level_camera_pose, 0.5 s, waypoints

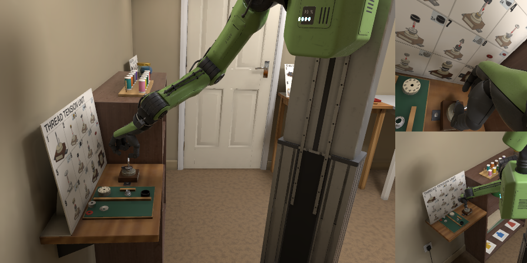R -230 421 889, -2 100 1, -93 -3 37, 17, tips 17 24 106, 17 69 107, 6 44 74, -10 41 66. Base. Camera 516, 1 34 94, 100 -4 0
R442605472498600501407497537017t500500500i500500500m500500500r500500500 B500500500

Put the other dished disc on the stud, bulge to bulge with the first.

R437618433498600501402499478017
